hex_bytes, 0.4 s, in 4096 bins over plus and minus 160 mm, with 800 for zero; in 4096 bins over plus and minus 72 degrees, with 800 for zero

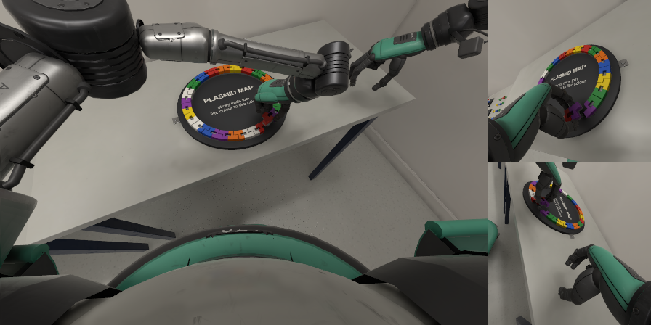R 355 353 433, -1 100 1, -92 -1 39, 47, tips 15 16 124, 24 78 125, 6 78 125, -10 40 66, -22 39 60. L 77 385 346, -1 100 0, 73 1 -68, 25, tips 14 -27 124, 23 -67 125, 6 -67 125, -10 -43 56, -22 -42 51. Base. Head -2 58. Camera 446, 0 90 44, 100 0 0

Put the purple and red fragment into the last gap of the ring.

8008008008008008008348008008008008008008008008008008008008008008008078108748018007F4E5B800800800800800800800800800800800800800800800800800800800800
